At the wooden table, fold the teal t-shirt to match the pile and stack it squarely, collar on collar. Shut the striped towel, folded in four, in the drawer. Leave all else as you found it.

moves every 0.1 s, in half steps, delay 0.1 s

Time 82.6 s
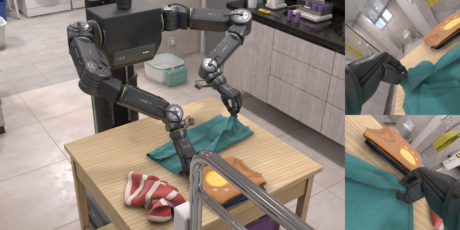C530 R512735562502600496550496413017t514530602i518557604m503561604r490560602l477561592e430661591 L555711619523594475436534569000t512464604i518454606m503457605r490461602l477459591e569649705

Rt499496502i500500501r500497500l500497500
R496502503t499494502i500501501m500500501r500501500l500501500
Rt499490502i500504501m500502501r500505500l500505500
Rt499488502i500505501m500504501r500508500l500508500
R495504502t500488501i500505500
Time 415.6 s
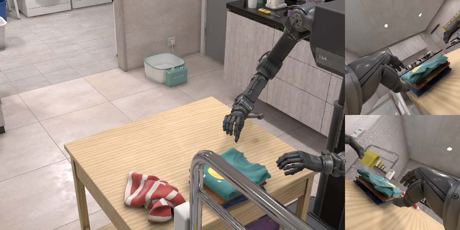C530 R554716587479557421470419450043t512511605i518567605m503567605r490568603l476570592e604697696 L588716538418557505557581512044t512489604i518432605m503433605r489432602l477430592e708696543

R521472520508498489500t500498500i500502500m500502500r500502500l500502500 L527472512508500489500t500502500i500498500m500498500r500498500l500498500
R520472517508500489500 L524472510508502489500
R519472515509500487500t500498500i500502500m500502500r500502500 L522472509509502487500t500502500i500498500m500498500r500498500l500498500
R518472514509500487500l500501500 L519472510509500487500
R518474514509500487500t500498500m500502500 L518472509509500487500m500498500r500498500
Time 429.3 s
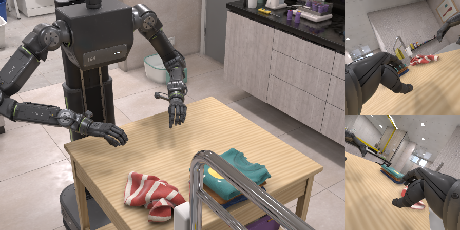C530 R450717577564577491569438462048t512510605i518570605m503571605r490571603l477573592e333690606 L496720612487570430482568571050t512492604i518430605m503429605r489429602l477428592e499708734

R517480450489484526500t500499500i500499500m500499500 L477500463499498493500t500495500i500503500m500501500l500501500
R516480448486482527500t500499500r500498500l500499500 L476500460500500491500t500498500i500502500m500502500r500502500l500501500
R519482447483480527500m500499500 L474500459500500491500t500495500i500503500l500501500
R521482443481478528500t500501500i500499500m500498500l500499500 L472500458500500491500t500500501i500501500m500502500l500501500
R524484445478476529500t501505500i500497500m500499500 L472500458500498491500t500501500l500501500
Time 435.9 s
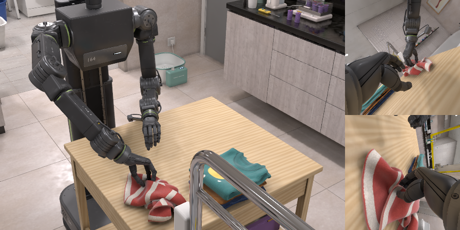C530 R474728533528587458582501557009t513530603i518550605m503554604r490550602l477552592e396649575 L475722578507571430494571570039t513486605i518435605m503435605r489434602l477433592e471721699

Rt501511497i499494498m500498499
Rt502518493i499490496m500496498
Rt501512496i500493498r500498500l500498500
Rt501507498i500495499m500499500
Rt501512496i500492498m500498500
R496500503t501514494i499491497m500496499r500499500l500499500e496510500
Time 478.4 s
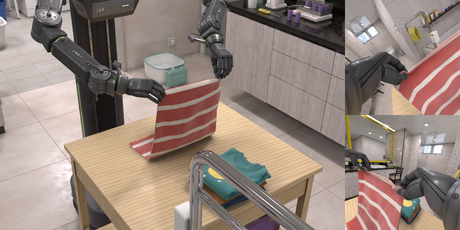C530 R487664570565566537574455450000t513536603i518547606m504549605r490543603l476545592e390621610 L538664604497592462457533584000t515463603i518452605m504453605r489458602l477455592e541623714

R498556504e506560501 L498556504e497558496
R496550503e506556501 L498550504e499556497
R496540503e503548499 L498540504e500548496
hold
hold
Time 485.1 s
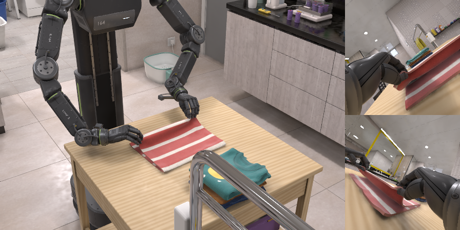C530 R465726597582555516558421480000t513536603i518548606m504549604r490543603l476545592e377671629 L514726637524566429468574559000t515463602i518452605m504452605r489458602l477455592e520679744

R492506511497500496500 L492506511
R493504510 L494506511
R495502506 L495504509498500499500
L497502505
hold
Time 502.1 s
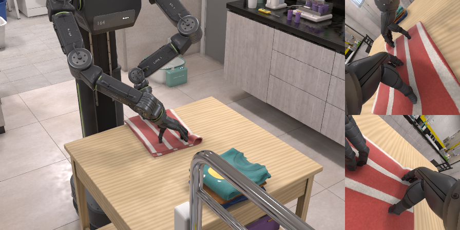C530 R496734608502600500597498526080t513493603i518580606m503590605r489590602l477587586e411663629 L476734641502600497427503569081t512514601i517419606m503410605r489410602l477412586e515652688

hold
Rt501501500 Li500503501
Ri500499500
Li500504501
Ri500500499m500499500
Ri500501500
Lt499500500
Rm500499500
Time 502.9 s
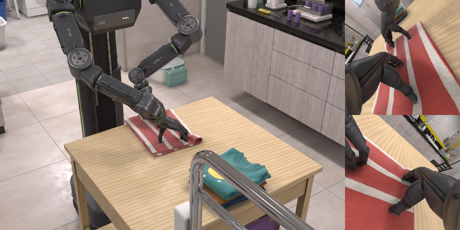C530 R496734608502600500597498526080t514493603i517581606m503590605r489590602l477587586e411663629 L476734641502600497427503569081t513514601i517419606m503410605r489410602l477412586e515652688

hold
hold
Ri501502499 Lt501500500
Lt501500500i500503501
Ri501503499 Lm499502501
hold
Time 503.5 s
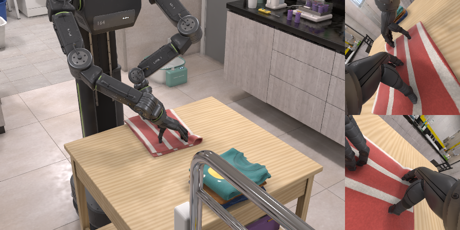C530 R496734608502600500597498526080t514493603i518581606m503590605r489590602l477587586e411663629 L476734641502600497427503569081t512514601i517419606m503410605r489410602l477412586e515652688

Rt500501501 Li499502500
Ri500501500 Lt499500500i500501500
Rt500501500m501498500 Lt499500500
Ri499500500 Lt500499500i500501500
Ri500499500 Lt501500500i500500499m500502500
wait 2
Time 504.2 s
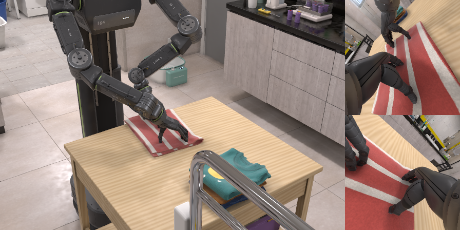C530 R496734608502600500597498526081t513493603i518583606m503590605r489590602l477587586e411663629 L476734641502600497427503569081t512514600i517419606m503410605r489410602l477412586e515652688

Li500501501
Li500503501
Ri500498501m500498501
Lt499500500m500502501
Lt499500500
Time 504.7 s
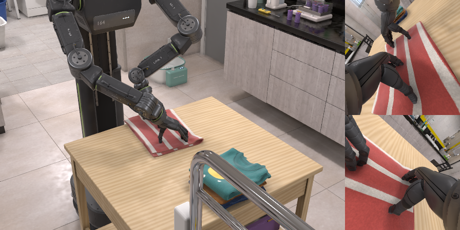C530 R496734608502600500597498526080t513493603i518582606m503590605r489590602l477587586e411663629 L476734641502600498427503569081t513514601i517419606m503410605r489410602l477412586e515652688

Ri499498500
Li500503501
Ri499499500 Lt501500500
Lt501500500i500504501
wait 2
Lt499500500m500502500
Lt499500500i499503500
hold
Ri500498500
Lt501500500i500502501
hold
Li500503501m501501500
Rm501498500
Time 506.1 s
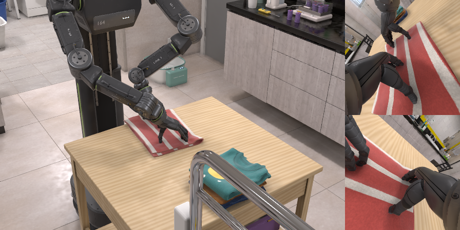C530 R496734608502600500597498526080t513493603i517582606m503589605r489590602l477587586e411663629 L476734641502600497427503569081t513514600i517420606m504411605r489410602l477412586e515652688

Ri500497501 Li500502500
Lt499500500i500501500
Ri500496501
Lm500501501
Li500501500
Rm500499501 Li499500500
Li499500500
Li500501500m500501500
Li500501500
Lt501500500i501500500
hold
hold
Li500501500
hold
Rm500499500
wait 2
Li500502500
hold
Lt499500500i500502501m499502500
Li500503501
hold
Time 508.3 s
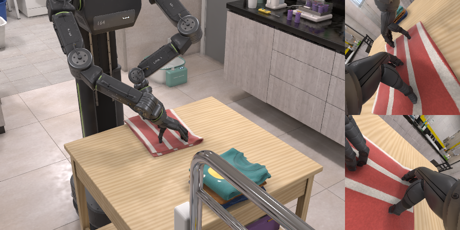C530 R496734608502600500597498526080t513493603i517581606m503589605r489590602l477587586e411663629 L476734641502600498427503569081t512514600i517419606m503410605r489410602l477412586e515652688

Li500503501
Ri499496501m500499500 Lm500501501
Rt501500500
Rm501500500
Ri500497500 Lt501500500i500502500
Li500501500
Ri500498500 Li500500499
Rm500500501
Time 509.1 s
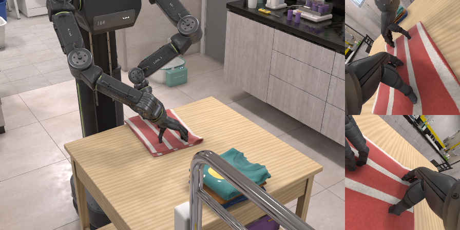C530 R496734608502600500597498526080t513493603i517581606m504590605r489590602l477587586e411663629 L476734641502600497427503569081t512514600i517419606m503411606r489410602l477412586e515652688

hold
hold
Rt500501500i500497501m500500499 Li500502501
Lm500501500
Lt499500500i500503501
Lt499500500
hold
Rm500499501 Lt501500500
Ri500498500 Lt501500500m501500500
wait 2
Lt499500500
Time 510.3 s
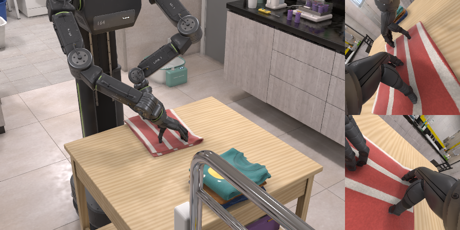C530 R496734608502600500597498526080t513493603i517581606m503590605r489590602l477587586e411663629 L476734641502600498427503569081t512514600i517419606m504410605r489410602l477412586e515652688

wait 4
Lt501500500i500503501
Ri500497501m499499500 Lt501500500m500500501
L498504504502500501500
L499504502502496501500e495496493
R498504504500498500500 L498504504502494501500t499500500i500502500e490490485
R498504504500496500500 L496504503502490501500i500501500m500501500e486484479
R498504504501494503500i501498500m500500501 L496504503502488501500e480478474
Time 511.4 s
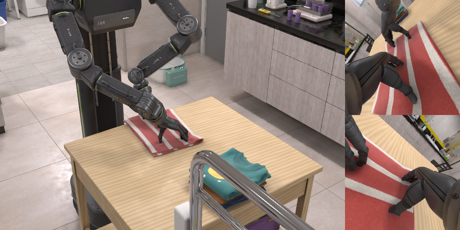C530 R496734608502600500597498526080t513493603i517581606m503589605r489590602l477587586e411663629 L476734641502600497426503567081t512514600i518419606m504410606r489410602l477412586e514651688

R497504505501494503500 L495504504502486501500t501500500i499501500e476478472
R497504505499494502500i501499500 L495502506502486501500m499502500e475474471
R498504508499494502500m501500500 L494504508502486501500i499501500e474478473
R498504508499494502500 L493502510503486499500t502500500m499502500e475480475
R497504510499494502500 L493502510503488499500e476486481
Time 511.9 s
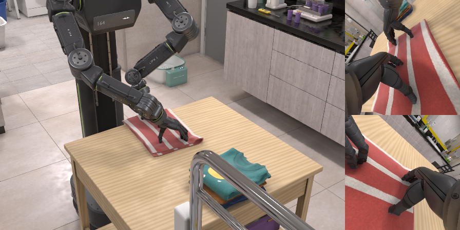C530 R496734609502600500596498529080t513493603i517581606m503590606r489590602l477587586e412663629 L475735641502600497420503560081t512514600i517418606m503409605r489410602l477412586e510646682

R496504512500494500500m501500500 L492502511502490501500e481490485
R494504515500494500500 L491502513502492501500i499503500e481488485
R493504517i501498501m501500500 L490504515502494501500i500503501m500502500e481488485
R490504519501496503500 L489502517502494501500i500504501e481488485
R490504519501496503500m501500500 L488502519m500503501e482488486
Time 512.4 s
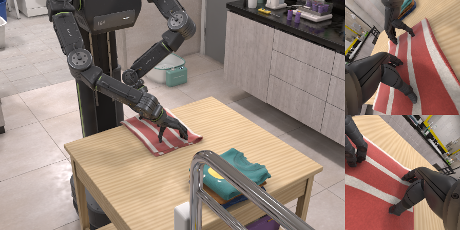C530 R496734610503600501595497532080t513493603i517581606m503590605r489590602l477587586e411664629 L474735643503600498417503555081t513513600i517417606m503410605r489410602l477412586e506643679

R490504519i501498500 L488502519e483492489
R491504518t501500500i501499500 L488504519502498501500e485492490
R491504518499498502500 L487504516
R491504513 L491504513i499504501
R493504510i500499500 L494502511
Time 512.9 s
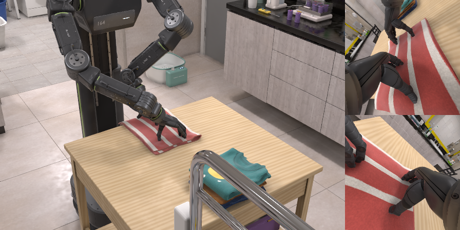C530 R495734613502600501594498534080t513493603i518581606m504590605r489590602l477587586e409664628 L472735645503600498416503554081t513513600i518418606m503410605r489410602l477412586e503641676

Rt501500500i500499500 L496502507
Ri500499500 Lt499500500
Ri500499500
Rt501500500
Li500503500
Rm500499500
Rt501500500i500498501
Ri500497501
hold
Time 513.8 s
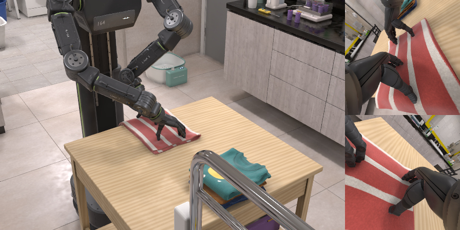C530 R494734614502600501594498534081t513493602i518582606m503590605r489590602l477587586e408664628 L471734646503600498416503554081t512513601i517418606m503410605r489410602l477412586e503641676

Lm500503501
Li499504501
Ri500498500 Li499505501
hold
Li500505501m500504500
Li500505501
Li500505501m500503500
Ri500497501
Rm500499501
Ri500496501
hold
Lm500502501
hold
Ri500497500
Lm500502500
Rm501499500 Lt500499502
Lt500498503m500501500
Lt500497502
hold
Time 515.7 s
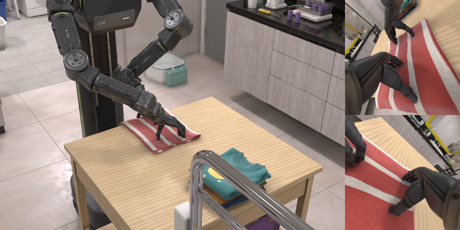C530 R494734614502600501594498534080t514493602i517581606m503589605r489590602l477587586e408664628 L471734646503600498416503554081t512513602i517419606m503411605r489410602l477412586e503641676

Ri499496501 Lt501497501
Lt501497501
Ri499495501 Lt501496501
hold
hold
Ri500496501 Lm500501501
Lt500497501
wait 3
Ri500497500
Lt501496501
Ri500498500
Rm500500499
Lm500501500
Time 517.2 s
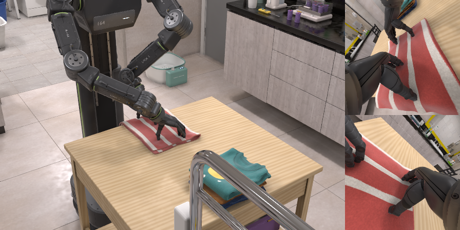C530 R494734614502600501594498534080t514493602i517581606m504589605r489590602l477587586e408664628 L471734646502600498416503554081t513510603i517419606m503410606r489410602l477412586e503641676

Ri500497501
Lt500496501
Rm500500501
Lt500496500m500502500
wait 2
Ri500498500
Lt501499500
Ri501499500
hold
Lt501498501
hold
Lm500501500
Lt501498500
hold
Ri500498501
hold
Lt501499501
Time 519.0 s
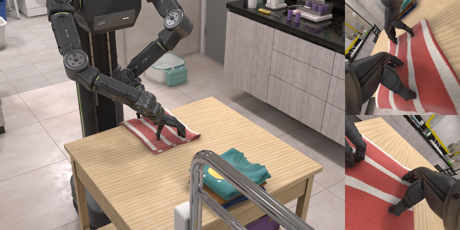C530 R494734614502600501594498534080t514493602i518581606m504590605r489590602l477587586e408664628 L471734646502600498416503554080t513507603i517419606m503410605r489410602l477412586e503641676

Li500504501m500501501
Ri500499500
Ri500500499m499500501 Lt501499500
Ri500501499 Li499503500
Ri500501499
Ri500501500 Li499502500
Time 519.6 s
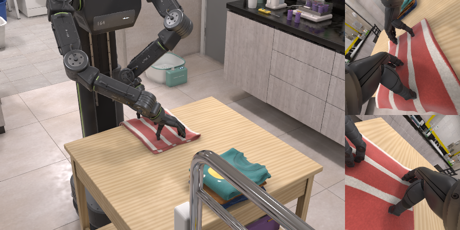C530 R494734614502600501594498534080t514493602i517581606m503590606r489590602l477587586e408664628 L471734646502600498416503554081t513508603i517419606m503410606r489410602l477412586e503641676

Ri500500501
Ri500499501 Li500503501m500501500
hold
Rm500499499
hold
Ri501501499
Li500502500
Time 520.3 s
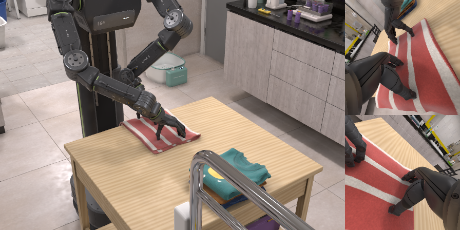C530 R494734614502600501594498534080t514493602i517581606m503590605r489590602l477587586e408664628 L471734646502600498416503554081t513508603i517419606m503410605r489410602l477412586e503641676

hold
Lt502499500
Li500502500
Ri500499501m500499501
Ri500498501
hold
Ri500498500 Li499503501
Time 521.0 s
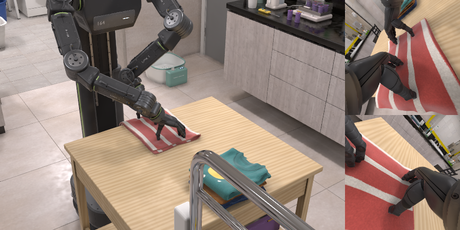C530 R494734614502600501594498534080t514493602i517581606m503590605r489590602l477587586e408664628 L471734646502600498416503554081t513507603i517419606m503410605r489410602l477412586e503641676

Li499504501m500502500
hold
hold
Ri500498501
Ri500497501 Li500504501
Rm501499500 Lt501499501
hold
Rt500501500
Lt501499500
Li500503500m500501501
hold
Ri500498500 Li499502500
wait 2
Rm500500501 Li500503501
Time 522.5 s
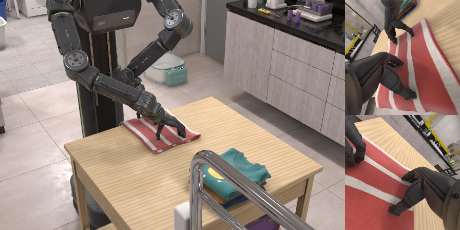C530 R494734614502600501594498534080t514493602i518581606m504590605r489590602l477587586e408664628 L471734646502600498416503554081t513508603i517419606m503410605r489410602l477412586e503641676

hold
Li500504501
Rt499500500i499497501
hold
Ri499496501 Li500503500
hold
Rm500500499 Li499502500
Ri500497500 Lm499501500
Ri500498500 Li499503501
hold
Li500504501m500501500
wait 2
Ri500497501m500500501 Li500503500
hold
Li500502500
hold
Li500503501
Ri500498500
Rm501500500 Li500504501
Ri500499500
hold
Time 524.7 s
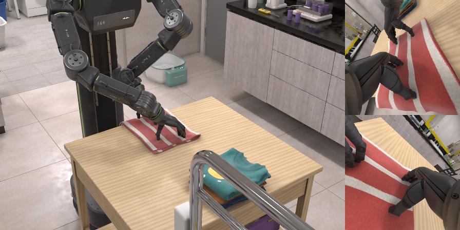C530 R494734614502600501594498534080t514493602i517581606m503590605r489590602l477587586e408664628 L471734646502600498416503554081t513508603i517419606m503410605r489410602l477412586e503641676

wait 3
Ri500498501
Li499503500
hold
Ri500499500
hold
Ri500501499
Li500504501
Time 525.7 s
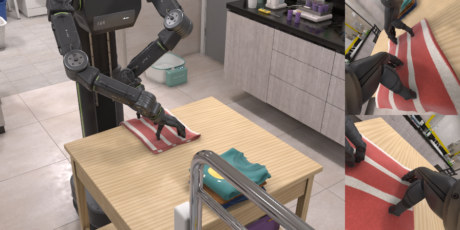C530 R494734614502600501594498534080t514493602i517581606m504590605r489590602l477587586e408664628 L471734646502600498416503554081t513508603i517419606m503410605r489410602l477412586e503641676

Ri500501500
R498500504 Li500505501
R498490504m500500499 L500498504
R498480504 L500494504e497492496
R499470502 L500488504500502500500t501499500e498484495
R498462504500500500500t499502503m500497501r500498500l500499500 L498482504e501478494
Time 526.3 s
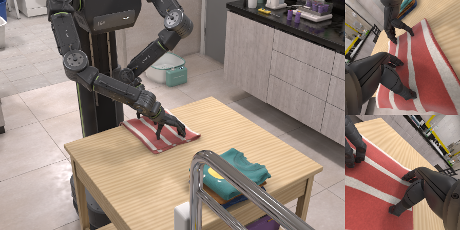C530 R494733614502600501594498534080t513493602i517582606m504590605r489590602l477587586e407664627 L471734646502600498416503554080t513508603i517420606m503411605r489410602l477412586e503641676

R494460503501502498500t499497502i500505499m500500501r500499500l500501499 L498478504500504500500e503478495
R490460506501506498500t500499501i500504499m500498501r500498500l499500500 L499476502500504500500t499503500i500492499m500499500e505476496
R480460508502510496500t500498500i500505499m499500500r500501500l499502499 L501476503500506500500i500489498
R471460512501516494500t501500500i500501500m500498500r500499500e445484476 L501476503500506500500t499503500i500490498
R459460517503522490500t500501500 L502476501500508500500
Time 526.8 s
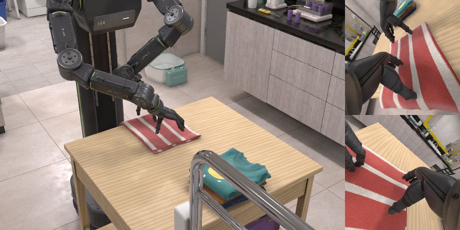C530 R493726614503600501595497531081t513491604i518587605m503588605r489588602l477585588e402661623 L471730646502600498417503556081t513509603i517416606m503410605r489410602l477412586e503636675

R450460521503528486500t500502501i500498501m500497500r500497500l500499500 L503474504500508500500r500501500
R439460526504534484500m500498500 L505474503500510500500m500501500
R432462530505538482500t500503501i500497500m500497500r500497500l500499501 L505472503500510500500t500499501
R428464534504540480500t500507501i500499500m500499500 L507474504500512500500
R425468535502540479500t500501500i500503499r500500499l499500500 L509474505500512500500i500501500m500501500r500501500l500501500
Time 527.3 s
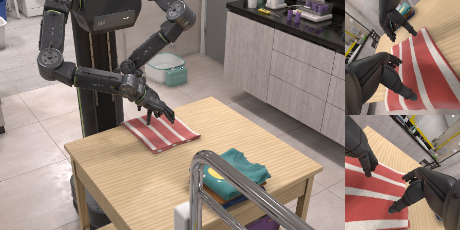C530 R483718618511599500599489512078t513494604i517584606m503585605r489585602l477583589e383660620 L471725646502600498421503561081t513511603i517411604m503411605r489411602l477412586e506632675

R428472534500538478500t500501500i500501499m500498500r500498500l500499500 L511474506500514500500
R430474533499536477500t500500499i500501499m500497500r500497500l500498501 L513474505499514497500t500499500m500502500r500501500l500501500
R434476531499534477500i500500499m500497500l501500500 L515476506499516497500m500501500l500502501
R435478529496532478500t500502500i500502499m500497500r500497500l500499501 L518478505498516499500t500499501i500501501m500502500r500501500l500502502
R436480527495530479500i500503498 L520478506500516500500m500501500
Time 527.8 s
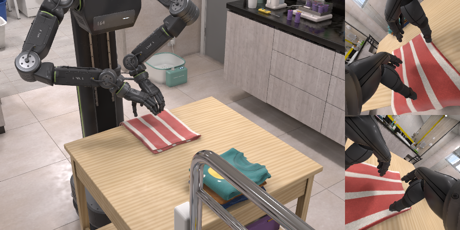C530 R469712624526596496596474487071t513498604i517579607m503582605r489582602l477582589e362665628 L474720647503600498427504568081t513509604i517412604m503413605r489412602l477414586e509627676

R438482528493528478500i500505498m500500499r500498500l500498501 L519480508500516500500t500498501i500502501m500502500r500502500
R439484529493526478500t500513501i500502500m500498500 L520482506498516499500l500499500
R440488527493526478500t500502500i501505498r500498500l500498501 L519486508498516499500t500498500m500501500r500502500l499500500e529486518
R443490527492524480500i501503498r500499500 L520486506498516499500t500492502i500503501m500501500l499500500e535494523
R446492526490522481500t500496499i500500499m500498500r500499500 L521488507500516500500t500499500i500502500m500502500r500501500l500501500e540498528
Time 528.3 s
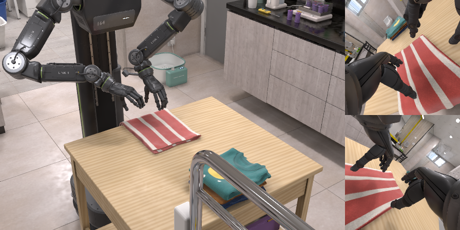C530 R457708629539591487586459470062t513505605i517581607m503579605r489579602l477580590e346670643 L477716647503600497435504576080t513506604i517414605m503415605r489414602l477416588e514622679

R449496523490520484500i500497499m500499500r500499500 L520490506500516500500t500496501i500501500r500501500e535504528
R455498521490520484500i500495500m500499500l500499500e458516593 L520494506498514499500t500503499i500497499m500501500r500500499e533504527
R458500519491518486500t500507500m500498500r500499500e465514592 L517496507498512499500t500501500i500497499r500501500e530506525
R463502519491516486500t499500500i500499500m500499500e471514589 L517496507498512499500t500493501i500499500m500503500r500501500e526506523
R467500516492512489500t500499500i500499500e479512584 L513496505500510500500t500500499i501498499m500501500
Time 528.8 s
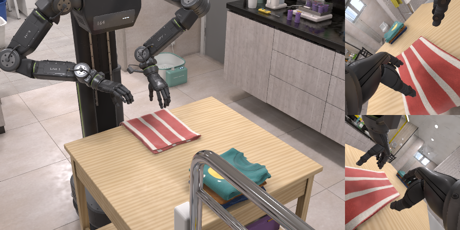C530 R448707633548585477576447462062t513503605i518578605m503577605r489578602l477578590e335673661 L481715648503600496443505582075t513504605i517417606m503416605r489416602l477419589e521622684

R473502513493510492500e485508571 L512496504500508500500t500496500i500498499m500502500
R482502509t500499500 L507498504t500505499i500495499m500499500
Li500498499
Lt500503499
hold
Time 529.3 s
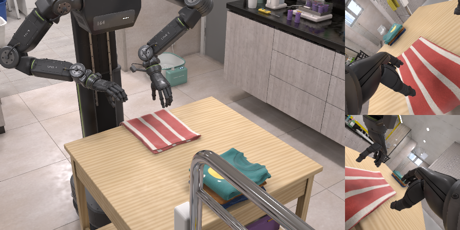C530 R443707635551581471570441459062t513502605i518577605m503577605r490578602l477578590e332674673 L483714649503600496447505585073t513502605i517418606m503418605r489416602l477419589e524622686

hold
hold
L508496506496506498500m500501500r500501500l499498499
L519494512493514496500t499499500i500497498r500502500l499499500
L530490520491522495500e539496538
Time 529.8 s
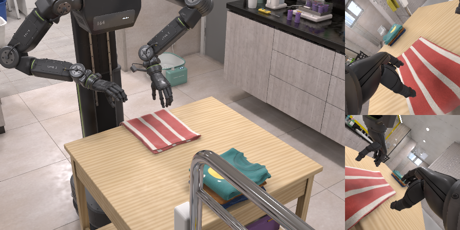C530 R443707635551581470570441459062t513502605i518577605m503577605r490578602l477578590e332674673 L484714649503600495449506586073t513504604i517420607m503417605r489417602l477419589e524622686

L539486525489528494500t500498500m500502500e555500558
L547482531485532494500r500501500e566504577
L552482534483534493500r500501500l500501500e572502592
L552482534482536495500t500493501m500502500r500501500e571504605
L549482531484534496500t500499500i501494498m500501500r500501500e563504608
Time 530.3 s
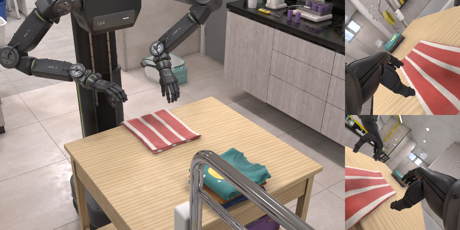C530 R443707635551581470570441459062t513502605i518577605m503577605r490578602l477578590e332674673 L492711653505599485468516593069t513502604i517421607m503419605r489419602l476419589e534621698

L542484527486530497500i501497498e553504602
L535488523488524498500e539504586
L523492517492516498500i500498499e524502558
Li500497498e513500532
Li500497498
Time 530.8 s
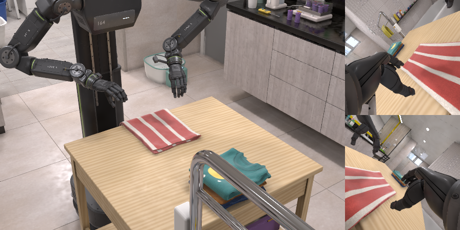C530 R443707635551581470570441459062t513502605i518577605m503577605r490578602l477578590e332674673 L499709657504597476485524596068t513501604i518421607m503420605r489420602l476419589e544622716

Lt500498500i500493498
Lt500492501i500496499m500502500
Lt500501500i500497498m500500501
Li500499499m500499500
Li500498499m500499500
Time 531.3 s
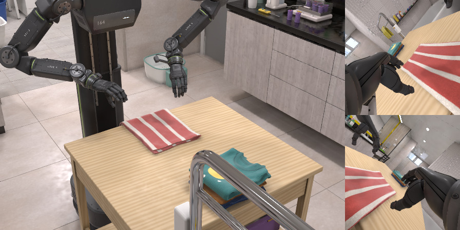C530 R443707635551581470570441459062t513502605i518577605m503577605r490578602l477578590e332674673 L500709658504597476486524596065t513498605i517420607m503421606r489420602l476419589e545622718

L497500501t500502500
Li500497498
Li500497498
Lt500493501i500495499m500502500
Lt501483501i501500500m500504500
Lt501474499i500506501m500507500
